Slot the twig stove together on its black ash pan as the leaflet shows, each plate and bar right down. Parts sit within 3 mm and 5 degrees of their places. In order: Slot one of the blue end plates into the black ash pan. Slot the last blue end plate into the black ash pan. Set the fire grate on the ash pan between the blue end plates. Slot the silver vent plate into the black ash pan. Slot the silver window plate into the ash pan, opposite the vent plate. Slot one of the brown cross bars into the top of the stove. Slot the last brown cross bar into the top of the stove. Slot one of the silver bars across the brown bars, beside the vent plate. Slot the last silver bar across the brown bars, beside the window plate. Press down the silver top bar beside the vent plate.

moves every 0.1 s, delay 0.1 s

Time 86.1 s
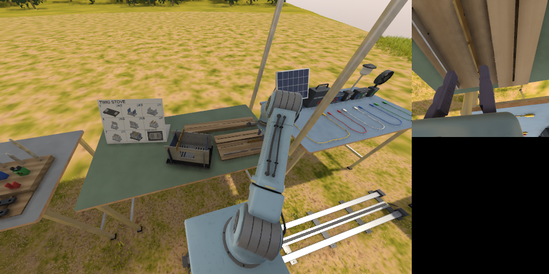C546 R588670417500600500479500598036e565571355

R500516497
R500520497500499499500e505510504
R501519497
R501517496
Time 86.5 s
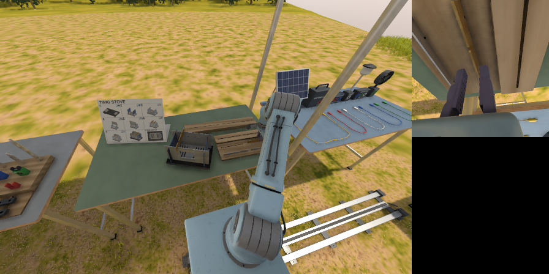C546 R588677416501600500478500598020e567574357

R500513496
R500506497
hold
R500500500
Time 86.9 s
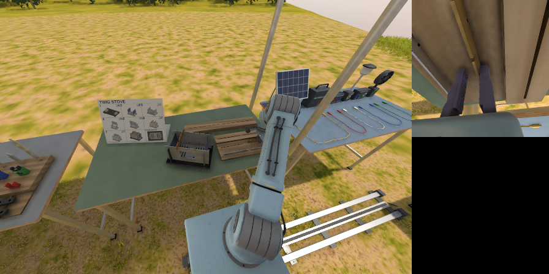C546 R588681415501600500478500598020e568576357

R500500500500500500480
hold
hold
hold
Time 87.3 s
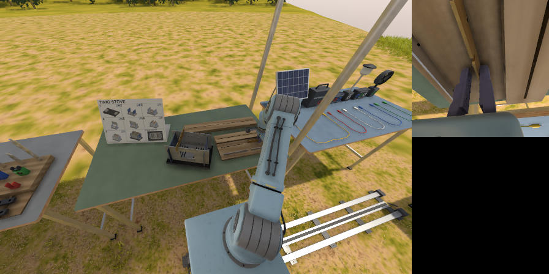C546 R588681415501600500478500598008e568576357

hold
hold
hold
hold
R500490500
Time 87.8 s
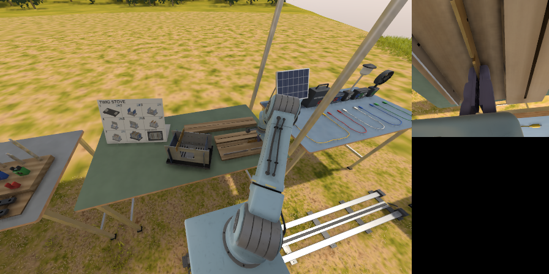C546 R588681415501600500478500598002e568576357

R498479499
R486470495500495500500
R471467491500490500500
R460470488500487500500
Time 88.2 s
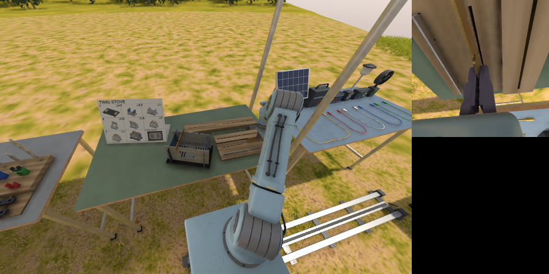C546 R582670413501600500471500596002e563566353

R455475486499486500500
R452478486499484500500
R451479486500484500500
R451480485500484501500
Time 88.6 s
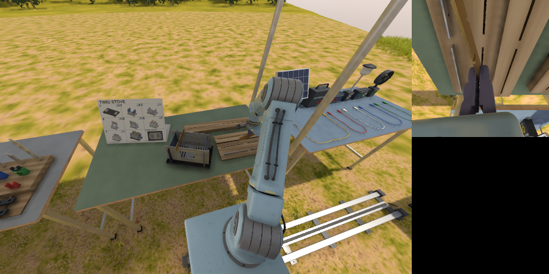C546 R564661408501600500452500588002e555556348

R450480485500484501500
R451479485500484500500e481480484
R451479485500484500500
R452480485499484500500
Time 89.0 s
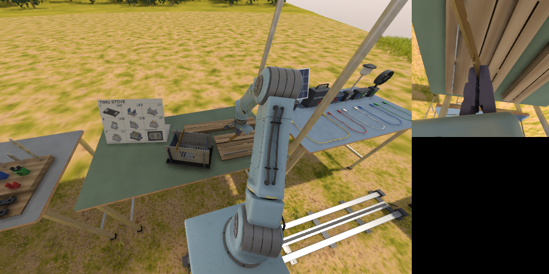C546 R540651400500600501430500572002e544545339

R452480485499484500500
R452480485500484500500
R451479485500484500500
R451480486500484500500
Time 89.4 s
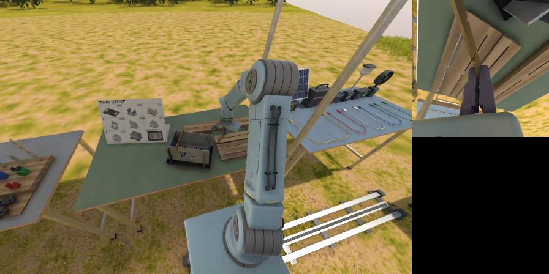C546 R522643394501600501417500555002e537540334

R450480485500484500500
R451481485500484501500
R452483485500484501500
R455492487500485500500
